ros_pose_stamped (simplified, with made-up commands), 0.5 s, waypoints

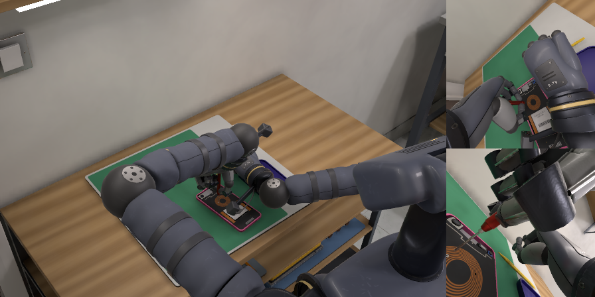R 681 37 835, 77 -5 -64, 62 31 72, 0, tips 35 65 102, 21 42 64, 5 40 64, -10 38 59, -22 38 55. L 550 110 849, -21 -1 -98, -89 -41 19, 0, tips 18 -36 107, 18 -57 108, 6 -45 63, -11 -43 56, -22 -42 51. Base. Camera -283 470 1796, 69 -31 -66, -39 -92 2
right_pose: {position: {x: 0.6812, y: 0.0367, z: 0.8348}, orientation: {x: 0.541, y: 0.725, z: 0.234, w: 0.356}}
right_gripper: {position: 0.0000}
right_thumb: {thumb_x: 0.0348, thumb_y: 0.0651, thumb_z: 0.1019}
right_index: {index_x: 0.0207, index_y: 0.0417, index_z: 0.0639}
right_middle: {middle_x: 0.0054, middle_y: 0.0400, middle_z: 0.0642}
right_ring: {ring_x: -0.0099, ring_y: 0.0380, ring_z: 0.0590}
right_little: {little_x: -0.0221, little_y: 0.0378, little_z: 0.0548}
left_pose: {position: {x: 0.5496, y: 0.1103, z: 0.8492}, orientation: {x: 0.836, y: -0.539, z: -0.086, w: 0.060}}
left_gripper: {position: 0.0000}
left_thumb: {thumb_x: 0.0183, thumb_y: -0.0364, thumb_z: 0.1066}
left_index: {index_x: 0.0184, index_y: -0.0571, index_z: 0.1083}
left_middle: {middle_x: 0.0061, middle_y: -0.0452, middle_z: 0.0630}
left_ring: {ring_x: -0.0105, ring_y: -0.0430, ring_z: 0.0558}
left_little: {little_x: -0.0218, little_y: -0.0417, little_z: 0.0510}
base: {forward: 0.0000, left: 0.0000, turn_left: 0.000}

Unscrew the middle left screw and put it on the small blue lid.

right_pose: {position: {x: 0.6811, y: 0.0365, z: 0.8350}, orientation: {x: 0.541, y: 0.725, z: 0.234, w: 0.356}}
right_thumb: {thumb_x: 0.0343, thumb_y: 0.0655, thumb_z: 0.1017}
right_index: {index_x: 0.0206, index_y: 0.0417, index_z: 0.0645}
right_middle: {middle_x: 0.0054, middle_y: 0.0397, middle_z: 0.0643}
right_ring: {ring_x: -0.0099, ring_y: 0.0380, ring_z: 0.0589}
right_little: {little_x: -0.0218, little_y: 0.0374, little_z: 0.0550}
left_pose: {position: {x: 0.5529, y: 0.1113, z: 0.8492}, orientation: {x: 0.484, y: -0.869, z: -0.104, w: 0.014}}
left_thumb: {thumb_x: 0.0182, thumb_y: -0.0443, thumb_z: 0.1016}
left_index: {index_x: 0.0194, index_y: -0.0511, index_z: 0.1053}
left_middle: {middle_x: 0.0062, middle_y: -0.0451, middle_z: 0.0628}
left_ring: {ring_x: -0.0108, ring_y: -0.0432, ring_z: 0.0554}
left_little: {little_x: -0.0213, little_y: -0.0417, little_z: 0.0510}
